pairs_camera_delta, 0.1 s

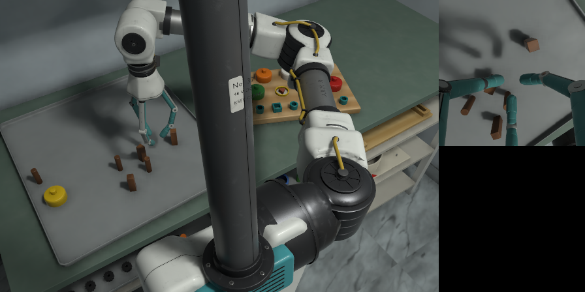R -164 -26 1042, 1 68 73, 76 47 -45, 26, tips 0 -19 200, 17 9 200, -17 9 200. Base. Camera 836, 0 -67 -74

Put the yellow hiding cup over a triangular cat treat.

position x=-63 y=+28 z=-25 rotation rx=+0.4 ry=-0.4 rz=+0.3 grip=+1 thumb thumb_x=+0 thumb_y=+0 thumb_z=+0 index index_x=+0 index_y=+0 index_z=+0 middle middle_x=+0 middle_y=+0 middle_z=+0 | base forward=+0 left=+0 turn_left=+0.0
